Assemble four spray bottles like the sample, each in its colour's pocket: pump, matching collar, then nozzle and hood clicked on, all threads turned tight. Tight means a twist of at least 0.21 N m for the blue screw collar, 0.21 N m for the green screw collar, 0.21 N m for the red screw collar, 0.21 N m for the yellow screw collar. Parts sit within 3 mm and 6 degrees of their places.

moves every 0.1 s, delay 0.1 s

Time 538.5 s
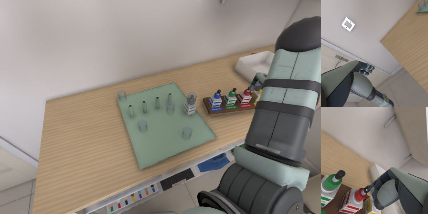C549 R604620383498594533522468592000t518537568i514541605m505537563r491534556e564536316 L373602269501600500554499416081t513510603i518411604m503411605r489410602e435511234 E467548

hold
R501509498
R501506498
R500503499
R500500499
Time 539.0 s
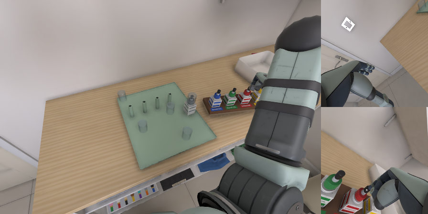C549 R604620382497595532522469592000t518537568i514540605m505537563r491534556e564535316 L373602269501600500554499416081t513510603i518411604m503411605r489410602e435511234 E467548

R500497499
R500495499i500501500
R500495498i500501500
R500496498
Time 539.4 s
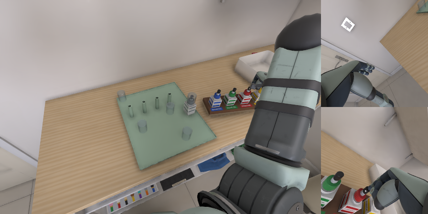C549 R603619382497595531522470593000t518537568i515539604m505537563r491534556e563535315 L373602269501600500553499416081t513510603i518411604m503411605r489410602e435511233 E467548

hold
hold
R499502499
R499504499
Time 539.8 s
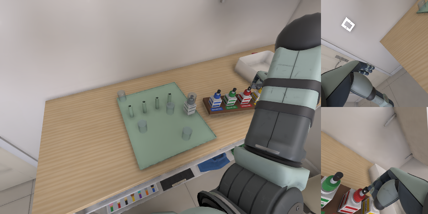C549 R603619382497595531522470593000t518537568i515538604m505537563r491534556e563534315 L373602269501600500554499416081t513510603i518411604m503411605r489410602e435511233 E467548

R500503498
R500501498
hold
hold
R499500499
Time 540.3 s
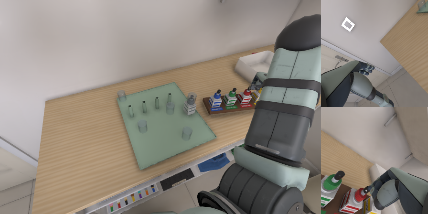C549 R603620382497595531522470593000t518537568i515538604m505537563r491534556e563535315 L373602269501600500554499416081t513510603i518411604m503411605r489410602e435511233 E467548

hold
R498500500i499502501
R498500500
R498500500
Ri499502501
hold
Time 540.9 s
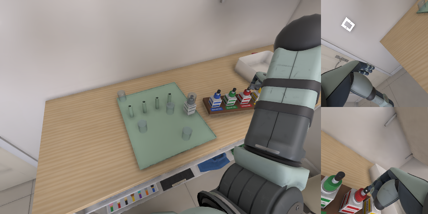C549 R603620382497595531522470593000t518537568i515539604m505537563r491534556e563535315 L373602269501600500554499416081t513510603i518411604m503411605r489410602e435511233 E467548

Ri499502500
R499500499
R498493499i499500500
R495485498i500501500
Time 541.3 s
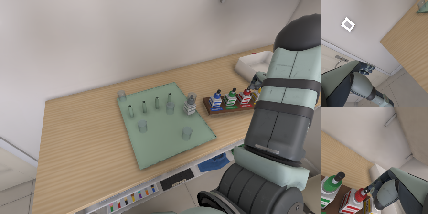C549 R603620382497595531522470593000t518537568i514541604m505537563r491534556e563535315 L373602269501600500554499416081t513510603i518411604m503411605r489410602e435511233 E467548

R483483496i500497499
R471486494i500499500
R465493493500501499500
R465500493
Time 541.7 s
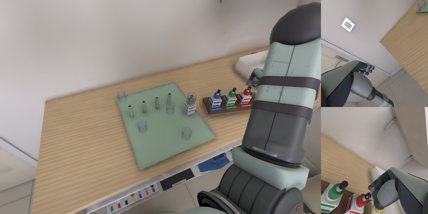C549 R596614381497595531522470593000t518537568i514540604m505537563r491534556e556529313 L373602269501600500554499416081t513510603i518411604m503411605r489410602e435511233 E467548

R474507495
R484510497
R493507498
R498502498
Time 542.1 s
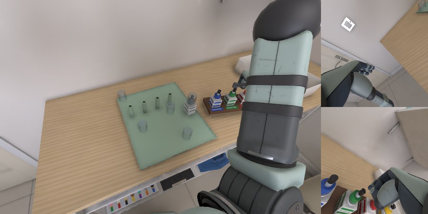C549 R585617379498595531523470593000t518537568i514540605m505537563r491534556e548527314 L373602269501600500554499416081t513510603i518411604m503411605r489410602e435511233 E467548

hold
hold
R499501499
R499503499
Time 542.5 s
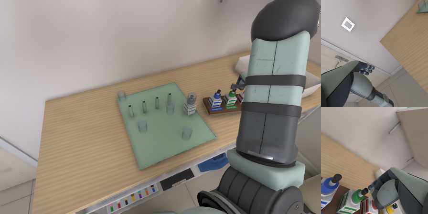C549 R584618379498595531523470593000t518537568i514540605m505537563r491534556e547527314 L373602269501600500553499416081t513510603i518411604m503411605r489410602e435511233 E467548

R499504499
R500503498501499500500
R500501498
R500500498500500500500
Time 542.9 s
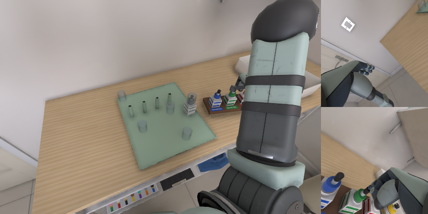C549 R584619379498595532522470593000t518537568i514540605m505537563r491534556e548528314 L373602269501600500553499416081t513510603i518411604m503411605r489410602e435511233 E467548

hold
R500499499
hold
hold
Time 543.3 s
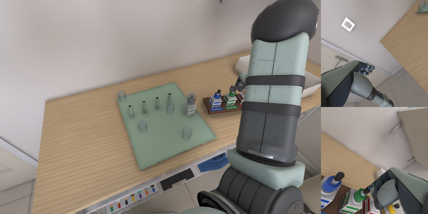C549 R584619379498595531522470593000t518537568i514540605m505537563r491534556e548529315 L373602269501600500554499416081t513510603i518411604m503411605r489410602e435511233 E467548

R501499498
hold
R500500498
hold
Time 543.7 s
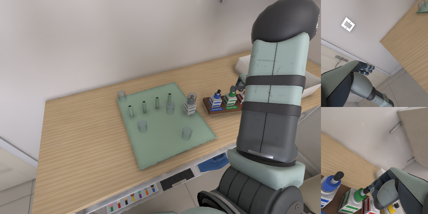C549 R584620379498595531522470593000t518537568i514540605m505537563r491534556e549529315 L373602269501600500554499416081t513510603i518411604m503411605r489410602e435511233 E467548

hold
hold
R500502499
R501503498
R501505498
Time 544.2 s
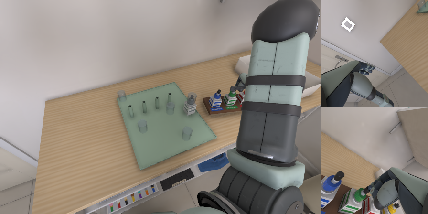C549 R584620379498595532522470593000t518537568i514541605m505537563r491534556e549529315 L373602269501600500554499416081t513510603i518411604m503411605r489410602e435511233 E467548

R501506498
R501506498
Ri500498499
hold
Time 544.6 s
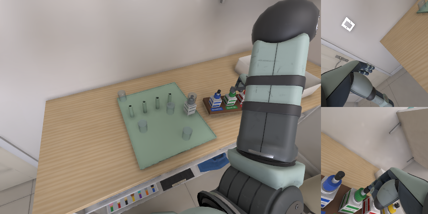C549 R584620379498595532522469592000t518537568i514542605m505537563r491534556e549529316 L373602269501600500554499416081t513510603i518411604m503411605r489410602e435511234 E467548

hold
Ri501496499
hold
R501506498
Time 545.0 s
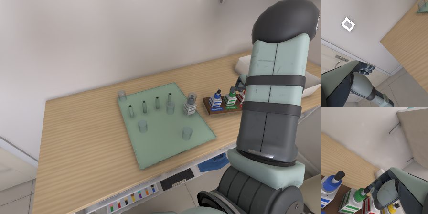C549 R584620379498595532522469592000t518537568i514542605m505537563r491534556e549529316 L373602269501600500554499416081t513510603i518411604m503411605r489410602e435511233 E467548

R501503499
R500499499i500496499
R501497499
R501497498
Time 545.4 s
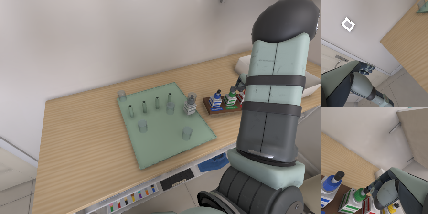C549 R584620379498595532522470593000t518537568i515540605m505537563r491534556e549529315 L373602269501600500554499416081t513510603i518411604m503411605r489410602e435511233 E467548

R501498498
R500500498i500501500
R499501499i500502501
hold
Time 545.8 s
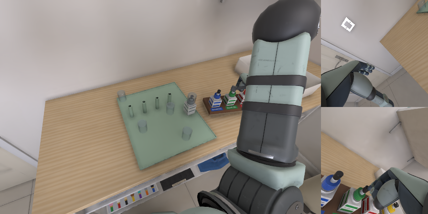C549 R584619379498595531522470593000t518537568i515538604m505537563r491534556e549528314 L373602269501600500554499416081t513510603i518411604m503411605r489410602e435511233 E467548

hold
Ri499502501
hold
hold
hold
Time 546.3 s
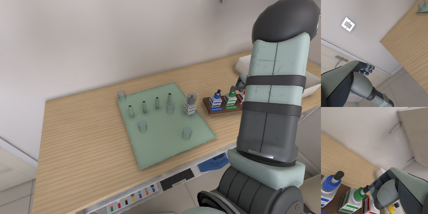C549 R584620379498595531522470593000t518537568i515540604m505537563r491534556e549529315 L373602269501600500553499416081t513510603i518411604m503411605r489410602e435511233 E467548

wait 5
Ri499502501
hold
hold
hold
R500502499i500501500
R500504498
R500505498i499500500
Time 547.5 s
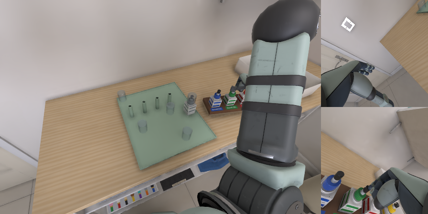C549 R584620379498595532522470593000t518537568i514541605m505537563r491534556e549529315 L373602269501600500554499416081t513510603i518411604m503411605r489410602e435511233 E467548

R500507498i500499500
hold
Ri500499500
hold
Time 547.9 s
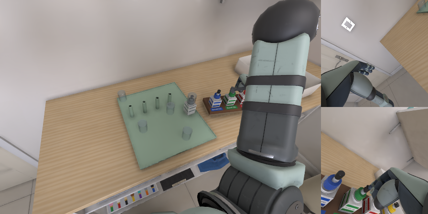C549 R584620379498595532522469592000t518537568i514542605m505537563r491534556e549529316 L373602269501600500554499416081t513510603i518411604m503411605r489410602e435511234 E467548

hold
R501508499
R501510498
R501512498
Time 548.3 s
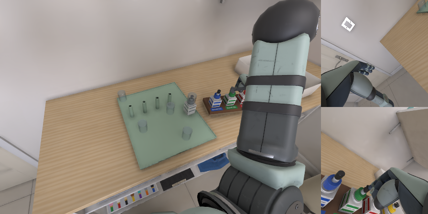C549 R584620379498594533522468592000t518537568i514541605m505537563r491534556e550529316 L373602269501600500554499416081t513510603i518411604m503411605r489410602e435511234 E467548

R501513498
hold
Ri500498499
hold
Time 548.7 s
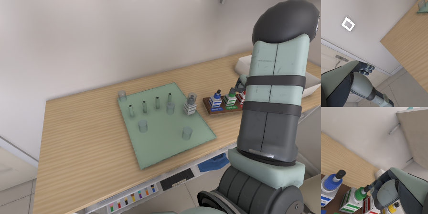C549 R584620379498594533522468592000t518537568i514542605m505537563r491534556e550530316 L373602269501600500554499416081t513510603i518411604m503411605r489410602e435511234 E467548

Ri500497499
hold
hold
R501509499
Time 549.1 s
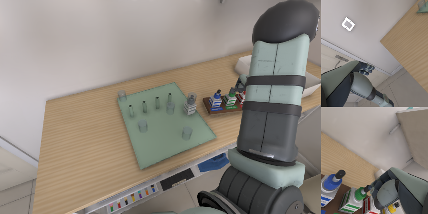C549 R584620379498594533522468592000t518537568i514541605m505537563r491534556e550530316 L373602269501600500554499416081t513510603i518411604m503411605r489410602e435511234 E467548

R501506499i500497499
R501503500
R501501500
R500501499i500499500
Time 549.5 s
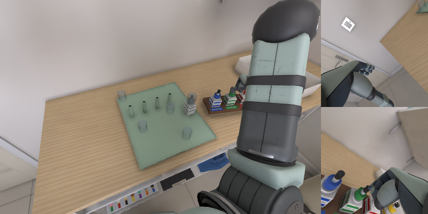C549 R584620379498595532522469593000t518537568i515539604m505537563r491534556e549529315 L373602269501600500553499416081t513510603i518411604m503411605r489410602e435511233 E467548

R500501498
R500501498
hold
Ri500500499
R499501499
R499501500i500499499
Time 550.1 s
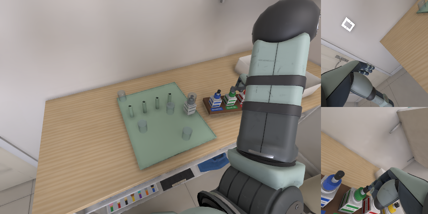C549 R584620379498595532522470593000t518537568i515540604m505537563r491534556e549529315 L373602269501600500554499416081t513510603i518411604m503411605r489410602e435511233 E467548

R498501500i500500501
R498501500
Ri500499500
Ri500498499
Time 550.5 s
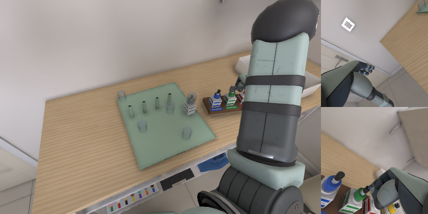C549 R584620379498595531522470593000t518537568i515540604m505537563r491534556e548529315 L373602269501600500554499416081t513510603i518411604m503411605r489410602e435511233 E467548

hold
Ri500499500
R500500499
R499493499
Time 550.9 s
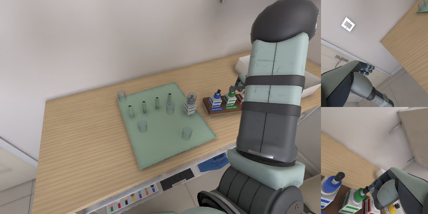C549 R584620379498595532522470593000t518537568i515538604m505537563r491534556e548529315 L373602269501600500553499416081t513510603i518411604m503411605r489410602e435511233 E467548

R495485498i500502501
R484483495
R472486493
R465493493
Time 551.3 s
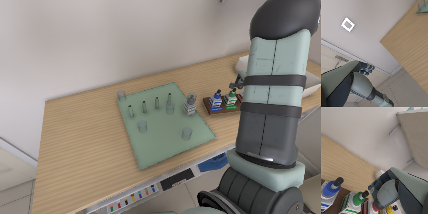C549 R580616379498595531522470593000t518537568i515540604m505537563r491534556e544525312 L373602269501600500553499416081t513510603i518411604m503411605r489410602e435511233 E467548

R465500493
R473507495
R483510496
R493507497
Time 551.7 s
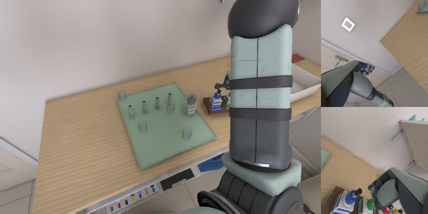C549 R567615377498595531522470593000t518537568i515540605m505537563r491534556e534523310 L373602269501600500554499416081t513510603i518411604m503411605r489410602e435511233 E467548

R498502499
R500500499
hold
R500499499500501500500
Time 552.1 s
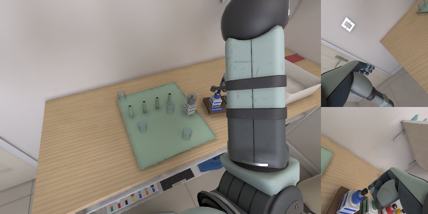C549 R565617376498595531522470593000t518537568i515540605m505537563r491534556e532524311 L373602269501600500554499416081t513510603i518411604m503411605r489410602e435511233 E467548

R501502498e496503504
R502504498e498504505
R502504498
R501503498
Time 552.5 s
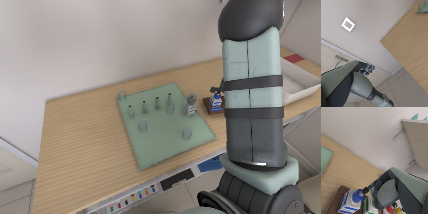C549 R565619376498595531523470593000t518537568i515540605m505537563r491534556e531525312 L373602269501600500554499416081t513510603i518411604m503411605r489410602e435511233 E467548

hold
hold
R500499499
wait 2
R500499499
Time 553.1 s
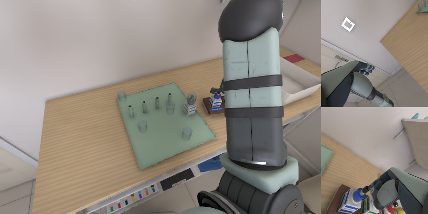C549 R565619376498595531523470593000t518537568i515540605m505537563r491534556e532525312 L373602269501600500554499416081t513510603i518411604m503411605r489410602e435511233 E467548

R499498499
R499499499
hold
R500501499
R500500499
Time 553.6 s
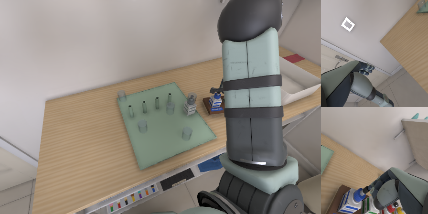C549 R565619376498595531523470593000t518537568i515540605m505537563r491534556e531525312 L373602269501600500554499416081t513510603i518411604m503411605r489410602e435511233 E467548

hold
hold
R500501498
R500503498
R500504498
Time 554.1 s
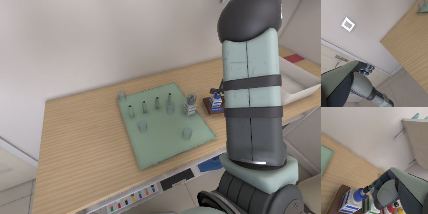C549 R565620376498595531523470593000t518537568i515540605m505537563r491534556e532526313 L373602269501600500554499416081t513510603i518411604m503411605r489410602e435511233 E467548

R500504498
hold
hold
R501507498i499499500
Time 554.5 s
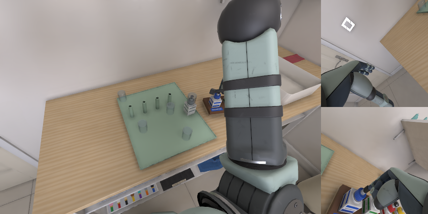C549 R565620376498595532523469592000t518537568i515541605m505537563r491534556e532526313 L373602269501600500554499416081t513510603i518411604m503411605r489410602e435511233 E467548

R501509498
R501510498
R501511498i500497499
Ri500497499
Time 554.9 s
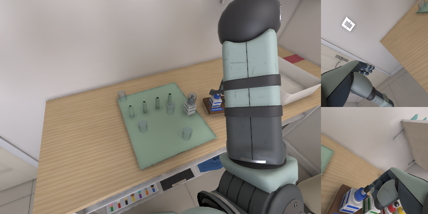C549 R565621376498594533523468592000t518537568i514543606m505537563r491534556e533527314 L373602269501600500554499416081t513510603i518411604m503411605r489410602e435511234 E467548

hold
R501510498i500496499
hold
Ri501495498
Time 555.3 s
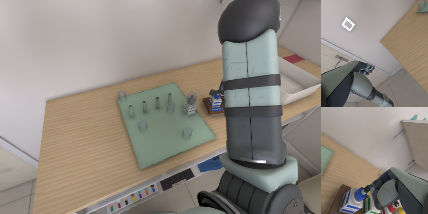C549 R565621376499594533523468592000t518537568i514544606m505537563r491534556e533527315 L373602269501600500554499416081t513510603i518411604m503411605r489410602e435511234 E467548

Ri501493498
Ri501494498
Ri501494498
hold
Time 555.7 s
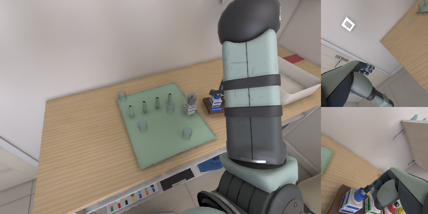C549 R565621376499594533523468592000t518537568i514543605m505537563r491534556e533527314 L373602269501600500554499416081t513510603i518411604m503411605r489410602e435511234 E467548

Ri501493497
Ri501492497
R501507498
R501505498i501493497
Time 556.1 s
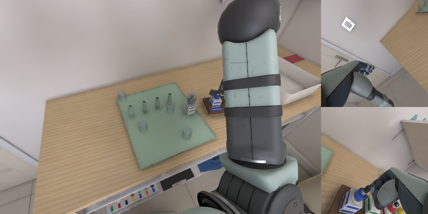C549 R565621376499594533523468592000t518537568i514543605m505537563r491534556e533527314 L373602269501600500554499416081t513510603i518411604m503411605r489410602e435511234 E467548

R501502499i501492497
R500500498
Ri501495498
R500501498i501495498
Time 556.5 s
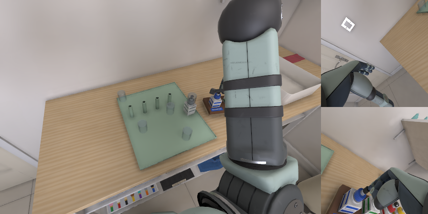C549 R565620376498595532523470593000t518537568i515537604m505537563r491534556e532526313 L373602269501600500553499416081t513510603i518411604m503411605r489410602e435511233 E467548

hold
hold
Ri500501500
Ri499502501
Ri499503501
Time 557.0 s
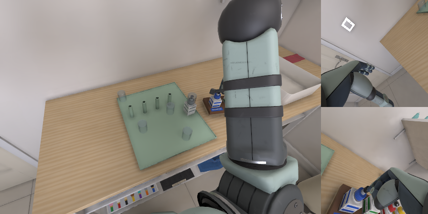C549 R565620376498595531523470593000t518537568i516534602m505537563r491534556e532526313 L373602269501600500554499416081t513510603i518411604m503411605r489410602e435511233 E467548

Ri499504502
hold
Ri499504502
hold
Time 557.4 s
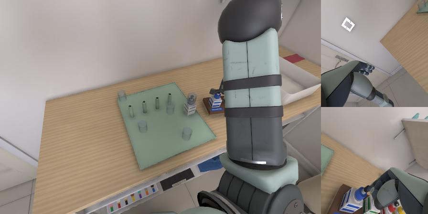C549 R565620376498595531523470593000t518537568i515536603m505537563r491534556e532526313 L373602269501600500554499416081t513510603i518411604m503411605r489410602e435511233 E467548

Ri499503501
Ri499504501
R501499500
R501496500
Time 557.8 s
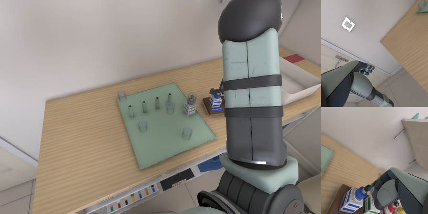C549 R565620376498595531523470593000t518537568i515538604m505537563r491534556e532526313 L373602269501600500554499416081t513510603i518411604m503411605r489410602e435511233 E467548

R501494500i499503501
Ri500501500
Ri500502501
hold
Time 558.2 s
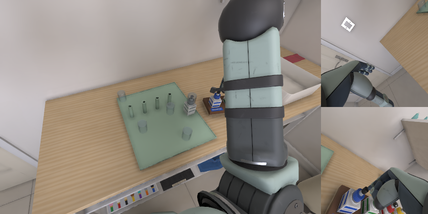C549 R565619376498595531523470593000t518537568i515539604m505537563r491534556e532525312 L373602269501600500554499416081t513510603i518411604m503411605r489410602e435511233 E467548

Ri500501500
Ri500501500
R499500498
R499501497i500501501
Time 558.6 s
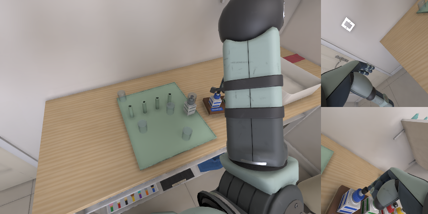C549 R565619376498595531523470593000t518537568i515538604m505537563r491534556e532525312 L373602269501600500554499416081t513510603i518411604m503411605r489410602e435511233 E467548

R500502498
R500502498
R500501499i499501500
hold
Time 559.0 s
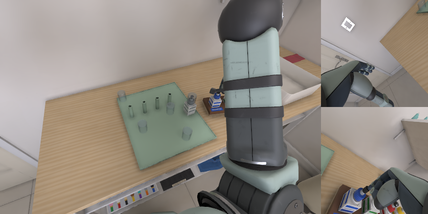C549 R565620375498595531523470593000t518537568i515539604m505537563r491534556e532525312 L373602269501600500554499416081t513510603i518411604m503411605r489410602e435511233 E467548

hold
hold
R500501498
R500503498
R500504498i500502501
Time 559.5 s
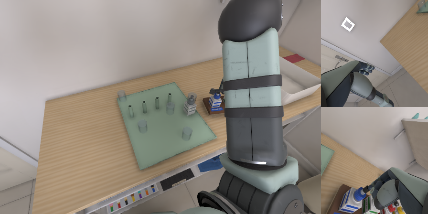C549 R565620376498595531523470593000t518537568i514540604m505537563r491534556e532526313 L373602269501600500553499416081t513510603i518411604m503411605r489410602e435511233 E467548

R500505498
hold
Ri500499500
hold
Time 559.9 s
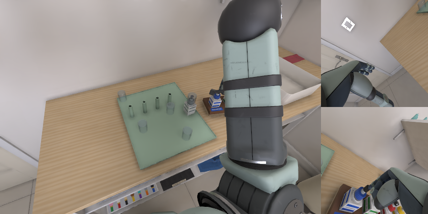C549 R565620376498595532523469592000t518537568i514541605m505537563r491534556e532526314 L373602269501600500554499416081t513510603i518411604m503411605r489410602e435511234 E467548

Ri500498499
hold
hold
R501507498i500498499
R501509498i500497499
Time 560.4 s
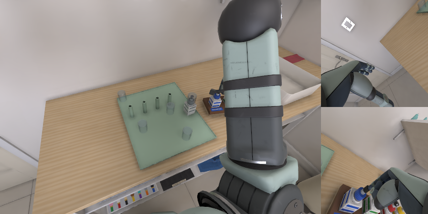C549 R565620376498595532523469592000t518537568i514541605m505537563r491534556e532526313 L373602269501600500554499416081t513510603i518411604m503411605r489410602e435511234 E467548

R500511497
R500512497
R501512498i500497499
Ri500497499
